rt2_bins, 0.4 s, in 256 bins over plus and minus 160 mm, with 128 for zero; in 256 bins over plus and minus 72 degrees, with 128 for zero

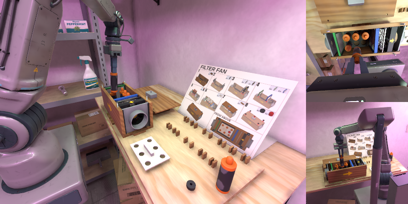R 412 256 266, -14 0 -99, -4 -100 0, 15. Base. Camera 210 -458 416, 46 78 -42, 85 -53 -4

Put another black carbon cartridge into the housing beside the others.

0 128 128 70 128 128 128 255 128 128 128
